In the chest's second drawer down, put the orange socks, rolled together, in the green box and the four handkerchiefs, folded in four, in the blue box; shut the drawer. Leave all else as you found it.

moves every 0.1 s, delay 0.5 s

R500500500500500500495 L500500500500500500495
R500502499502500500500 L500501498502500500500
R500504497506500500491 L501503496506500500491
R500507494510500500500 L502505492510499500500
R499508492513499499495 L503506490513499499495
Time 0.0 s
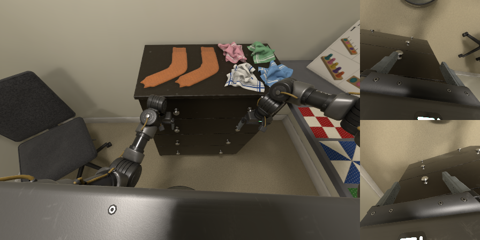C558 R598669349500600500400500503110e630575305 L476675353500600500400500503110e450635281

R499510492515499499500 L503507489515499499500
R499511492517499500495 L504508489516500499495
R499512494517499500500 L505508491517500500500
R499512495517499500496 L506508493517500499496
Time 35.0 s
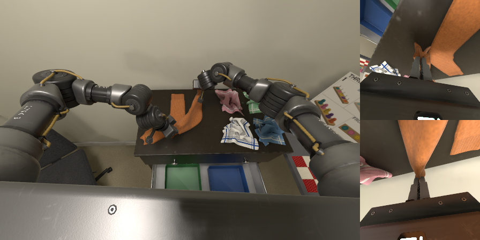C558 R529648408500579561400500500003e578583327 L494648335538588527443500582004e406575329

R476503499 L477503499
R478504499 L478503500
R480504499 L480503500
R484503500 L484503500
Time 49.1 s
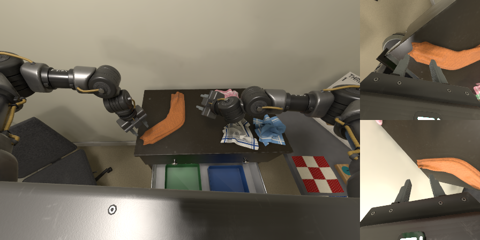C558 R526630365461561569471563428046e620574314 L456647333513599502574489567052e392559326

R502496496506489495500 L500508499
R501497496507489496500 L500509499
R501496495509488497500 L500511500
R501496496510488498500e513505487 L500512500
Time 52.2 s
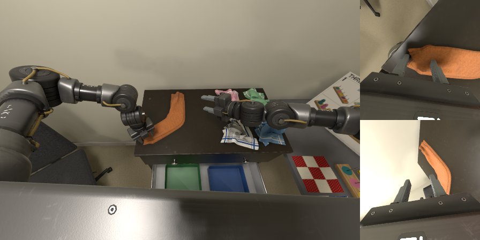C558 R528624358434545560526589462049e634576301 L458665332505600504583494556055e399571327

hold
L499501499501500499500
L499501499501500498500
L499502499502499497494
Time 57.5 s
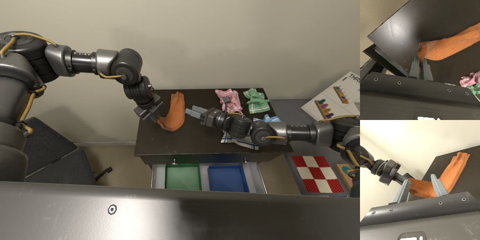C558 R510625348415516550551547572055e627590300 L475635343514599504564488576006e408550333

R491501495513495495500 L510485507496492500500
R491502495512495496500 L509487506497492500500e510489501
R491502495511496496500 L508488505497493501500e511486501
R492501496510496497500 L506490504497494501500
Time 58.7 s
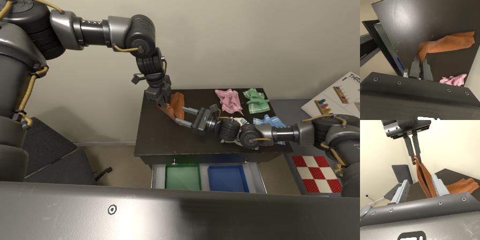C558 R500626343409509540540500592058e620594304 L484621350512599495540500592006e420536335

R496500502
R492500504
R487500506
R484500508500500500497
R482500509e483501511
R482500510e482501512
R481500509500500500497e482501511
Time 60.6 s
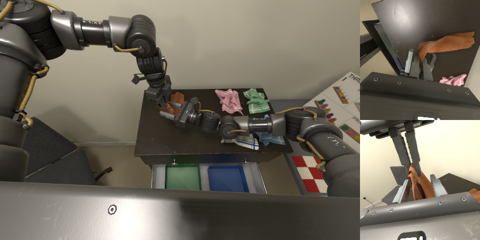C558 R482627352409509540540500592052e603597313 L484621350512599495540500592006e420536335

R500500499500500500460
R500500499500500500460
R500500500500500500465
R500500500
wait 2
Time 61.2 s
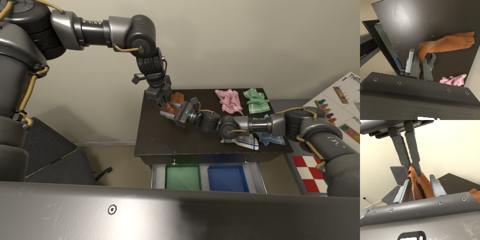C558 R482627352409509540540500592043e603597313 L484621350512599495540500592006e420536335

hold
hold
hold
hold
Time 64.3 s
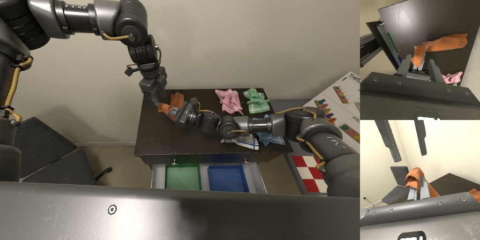C558 R482627352409508540540500592004e603597313 L479611351513599494540500592044e415528333

R501500500486500506500 L491501501502510497500
R501500499484500507500 L491501502502511496500
R501499500483500507500 L491501502502511496500
R501500500482500508500 L492501501503512495500
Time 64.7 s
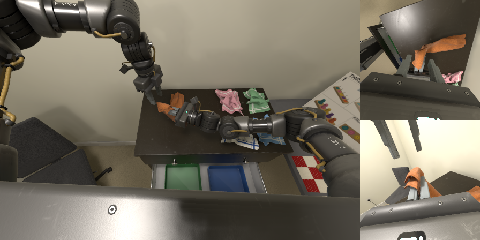C558 R482627352408509539540512591004e603597313 L475611352515599495546498589044e411528332

R500500500482500508500 L492501500503512495500
R500500500481500508500 L492501500503513495500
R501499500481500508500 L492501501503513495500
R501499500480500508500e501501498 L493501501503513495500
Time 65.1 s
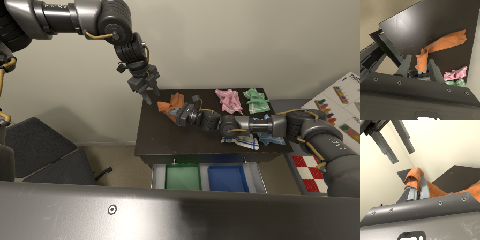C558 R482626352408509537538531587004e604598312 L472611352518598495557494582044e405529330

R501500499481500508500 L494501500503513495500
R501499500482500508500 L495501500503512495500
R501500500482500507500 L494501500503512496500
R501499500483500507500 L494501500503511496500
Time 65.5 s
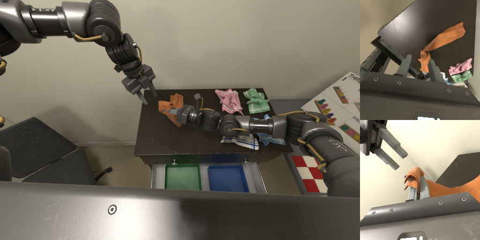C558 R482626352407508535533558574004e604600310 L469612353525597495571485569044e399531328

R501499500484500506500 L495501500503511496500
R501500500485500506500 L495502500504510495500
R500500500485500505500 L496502500504510495500e489501494
R500500500485500505500 L496502500505510495500
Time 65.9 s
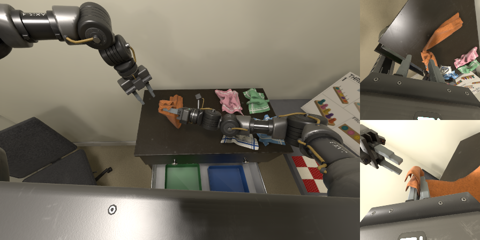C558 R483627352406507533526579556004e605601309 L466613353530595495580478555044e394532326

R500499500485500505500 L496501500505510495500
R501500500484500505500e501499500 L496502500505510495500
R501499500484500505500 L496502500505510495500
R501499500484500505500 L496503500505510495500
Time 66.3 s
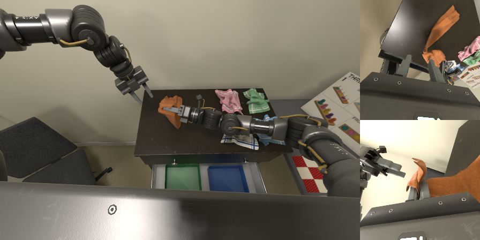C558 R483627352405507531519591538004e605602308 L464614353535593495586470542044e389533323

R501499500485500505500 L496502500505510495500
R500500499485500505500 L497502500505510495500
R500500500485500506500 L497502500505510495500
R500500499484499506500 L497503500505510495500
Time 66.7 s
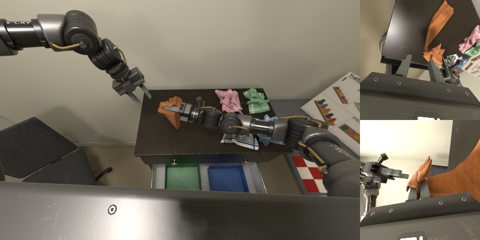C558 R483626352405507530513598517004e605602308 L463614353541591496588462527044e385535321

R501499500485499505500 L497503500505510495500
R501499500485500505500 L498502500505510495500
R501500500485500505500 L498502500505510495500
R501500500485500505500 L498502500505510495500
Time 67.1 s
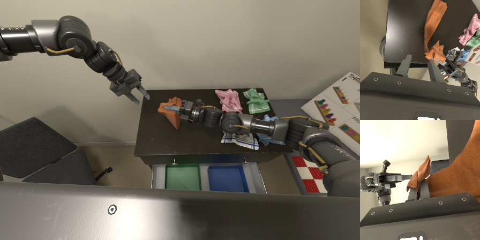C558 R483626352404507529506600496004e605604307 L461615353546589496588454511044e381537319

R500499500486500505500 L498503499505510495500
R500500500486500504500 L499503499506510494500
R500499500485500504500 L499502500507510494500
R501499500485499504500 L498502501507509494500
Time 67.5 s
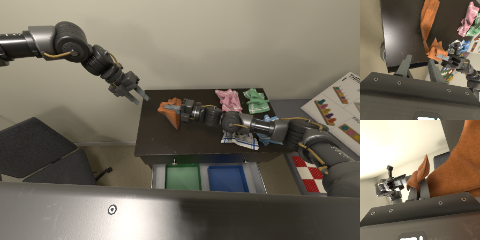C558 R484626352404506527499597475004e605605306 L460616353552586495585448496044e378539317

R501500499484499505500e500500501 L499502500508509494500
R501500500484500505500 L499503500508510494500
R501500500484500504500 L499502500509510494500
R501499500484499504500 L499502500509510493500
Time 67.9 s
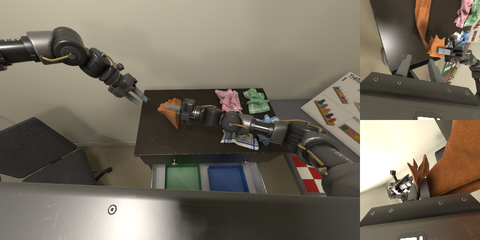C558 R484626352404505526494591459004e605606305 L460617353556582495581444482044e376542315

R501499500484499504500 L500503499509509493500
R500500499485499504500 L499503500508509494500
R500500500485500504500 L500502500508509494500e496502497
R500500500486500504500 L500502500508509494500
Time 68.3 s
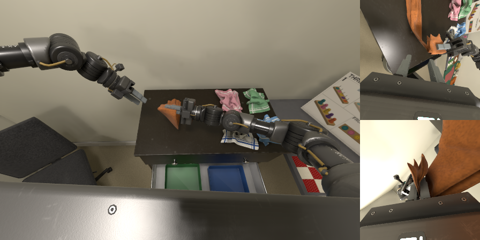C558 R484626352403505524489578438004e605606305 L459618353563578496571440463044e373544313

R501499500487500504500 L500503500508509494500
R501499500488499503500 L499502500507508495500
R501500500489499503500 L499502499506506496500
R500499500491500502500 L499502499505505496500
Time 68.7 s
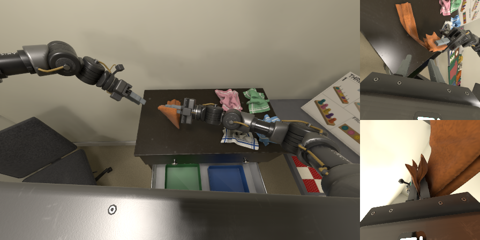C558 R484626352402505522486564425004e605607304 L459619353568573496561440449044e371547311

R500500499492500502500 L500502499504505497500
R500499499495500501500
L501500500501501499500
hold
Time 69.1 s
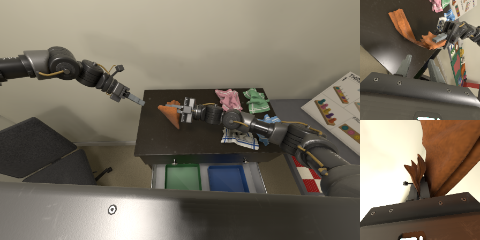C558 R484626352402504520484549414004e605608303 L459620353573568495550442436044e370548309

hold
R500500500
hold
hold
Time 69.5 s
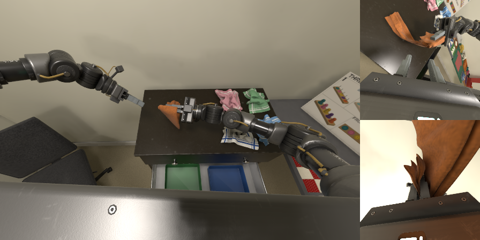C558 R484625352402504520483541410004e604609303 L459621353575566494544443431044e369549309

hold
hold
hold
hold
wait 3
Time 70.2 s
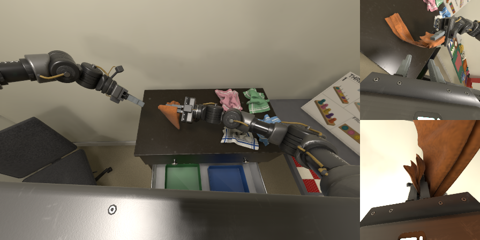C558 R484625352402504520483541410004e604609303 L459621353575565494544443431044e369549309

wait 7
R500500500496500501500 L500500500502502499504
R501500500493500502500 L501500500504503498507
R501500500490499502500 L501501500506504497500
R501499500488499502500 L501501500508504496506
R500499500486499502500 L501501500509505496500
R500500500485500503500 L502501500509506495503
R501500500484499503500 L503501500510506495500
R501500500483499504500 L503502500511506494503
R501500500482499504500 L502501500511507494500
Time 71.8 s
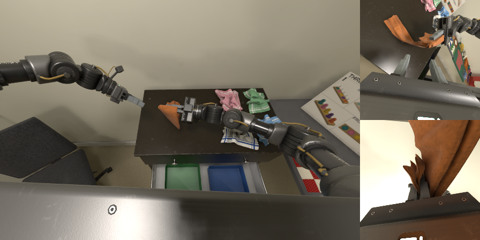C558 R485625352402504519483531407004e604609303 L459621353577564495540446426054e369550308

R500500499481499504500e499500500 L502501501512507494503
R501499500481499503500 L503501500512508493500
R501499500480499503500 L503502499512508493503
R501500500480499504500 L503502500512508493500
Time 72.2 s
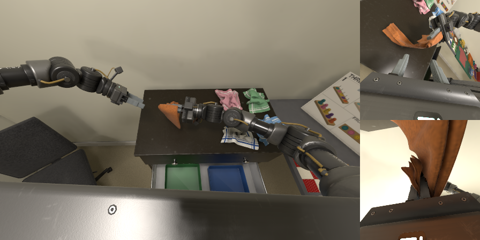C558 R485625352402504517483511402004e604610302 L460621353581559497530454416060e368553307

R501500500481499504500 L503501500512507494503
R501500500481499504500 L503500500512507494500
R501499500482499503500 L503500499511507494500
R500499500482499503500 L502501499511506494500
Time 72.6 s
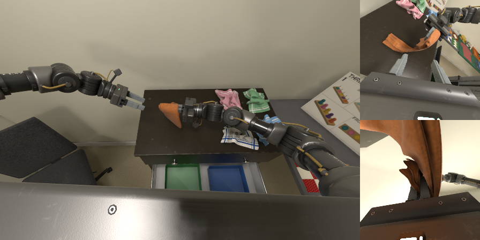C558 R485625352401504515484485402004e603610302 L461622353585552498518467407066e367556307

R501499500482500503500 L503500500511505495505
R501500500482500503500 L503500500512504495500
R501500500482499502500 L503500500513504495500
R501499500481498502500 L503500500513504495500
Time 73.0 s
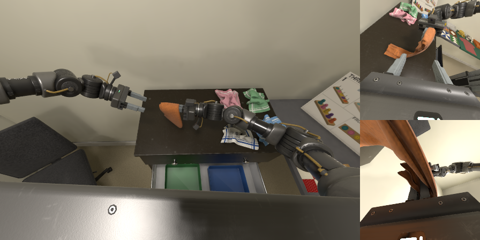C558 R486625352401503513488456411004e602612301 L462623353590544496504484401069e367559306

R501499500481499502500 L503500500513504495504
R500500500480499502500 L504500500514504495500
R500500500480499502500 L504499500514504495503
R501499499480499502500 L504499500514504495500
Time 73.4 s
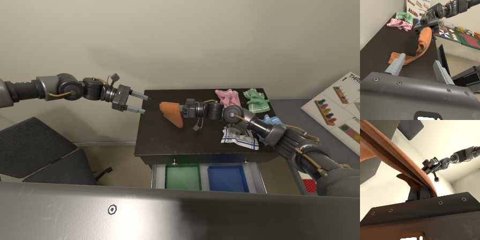C558 R486625352401502512490437423004e601613300 L463623353592539497498498400074e367561306

R501500500480499502500 L504500500514504495500
R501500500480499502500e498499502 L504500500514503495500
R501499500480499502500 L504499500513503495505
R501499500481499502500 L504500499513504495500
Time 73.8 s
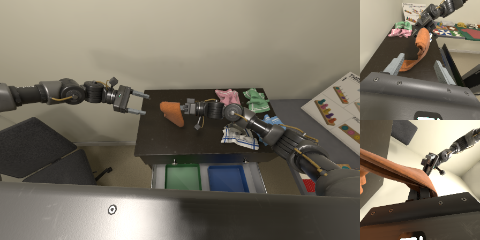C558 R486625353400503509493417445004e600614300 L465623353595533499492520402081e368563306

R501499500481499502500 L504500499513504495500
R501500500482499502500 L504500499512504495500
R501499500483499502500 L504499500512503496504
R500499500484499502500 L504499500511503496500e504502504
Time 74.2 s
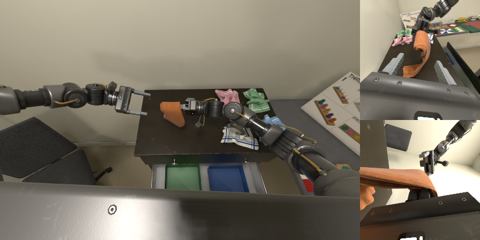C558 R486625353400503507495405470004e599614300 L466623353596527500489538408086e368566306

R500499500485499502500 L503499500510503496503
R501500500486499502500 L503500499509503496500
R501500500487499501500 L503500499509502497500
R501500500489499501500 L502500499508502497500
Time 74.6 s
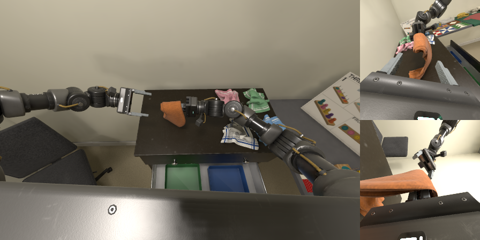C558 R487625353400502505498400492004e598615300 L467623353598521499488552416090e369569306

R500499499491499501500 L502499499506502498500
R500500499 L501500500503501499500
R500500500498500500500 L501500500501500500503
hold
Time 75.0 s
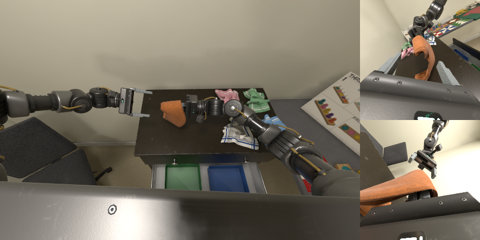C558 R487625353400500504500401514004e596616300 L469622353599516498488566425093e371570307

L500500499500500500500
hold
hold
hold
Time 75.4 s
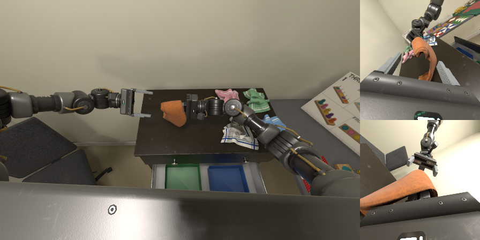C558 R487625353400500503501402522004e596616300 L469622353599514497488570430093e371571308

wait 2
R500499500497500500500
R500499500493500501500
R500500499489500501500
R500500499487500501500
R500500500486500500500
R500500500485500500500
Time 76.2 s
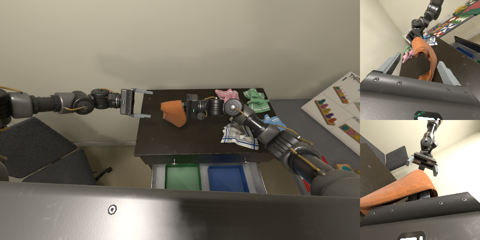C558 R487625353400500503501403522004e596616300 L469622353599514497488570430096e371571308

R500500500484500501500
R500500500484500501500
R500500500485500501500
R500500500486500500500
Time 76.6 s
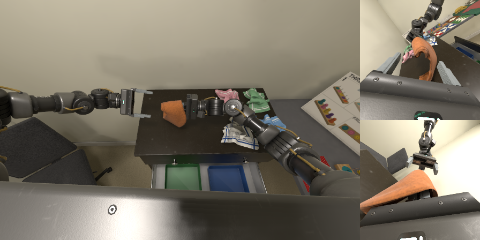C558 R487624353400500503501408539004e595617299 L469622353599514497488570430096e371571308

R500500499488500500500e500500500
R500499500490500500500
hold
R500500500
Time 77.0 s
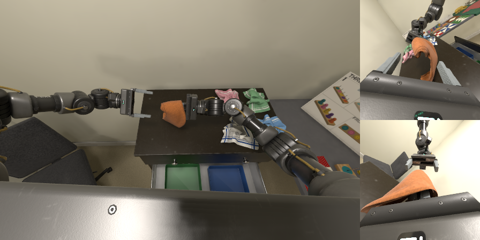C558 R487624353400500503502417555004e593618299 L469622353599514497488570430096e371571308

hold
hold
hold
hold
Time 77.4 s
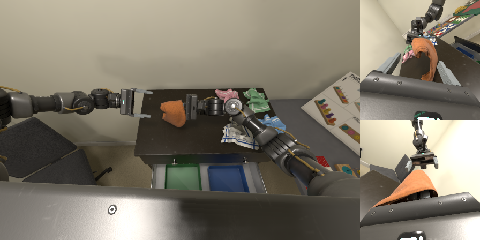C558 R487624353400500503502426567004e593618299 L469622353599514497488570430096e371571308

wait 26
L504500500
L508500500
L512501499
L513502499
L516502499
L517502499500500500497
L518502499
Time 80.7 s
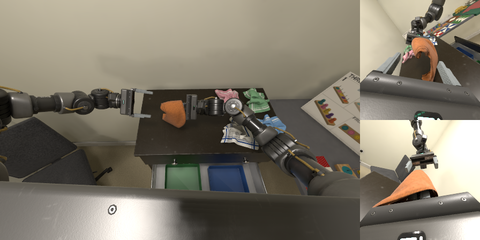C558 R487625353400500503502426568004e593618299 L470622353599514497488570430096e372571308

L518502499
L517501498
L515502499
L512502499
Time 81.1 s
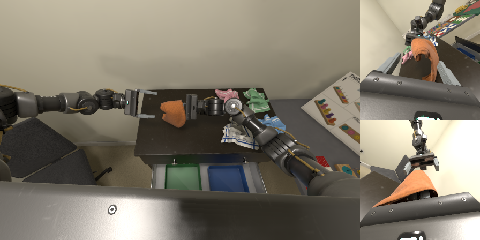C558 R487625353400500503502426568004e593618298 L477623353599514497488570429093e375572311

L510502499
hold
hold
hold
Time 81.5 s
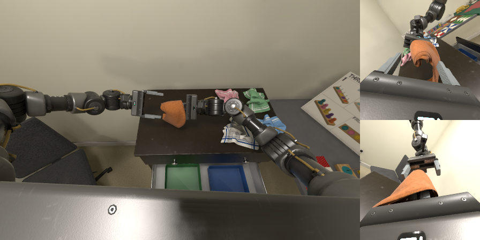C558 R487625353400500503502426568004e593618298 L482624352599514497488570429093e378574313

hold
hold
hold
hold
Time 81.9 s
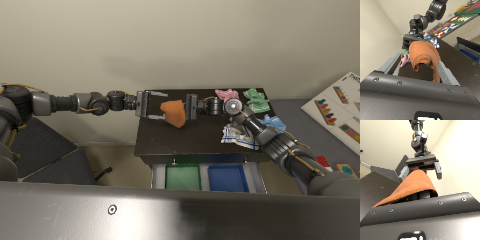C558 R487625353400500503502426568004e593618298 L486624352599514497488570429093e380575314

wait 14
L500500500500500500460
L500500500500500500460
L500500500500500500460
L500499500500500500460
L500499500500500500460
L500500500500500500460
L500500500500500500460
L500500500500500500490
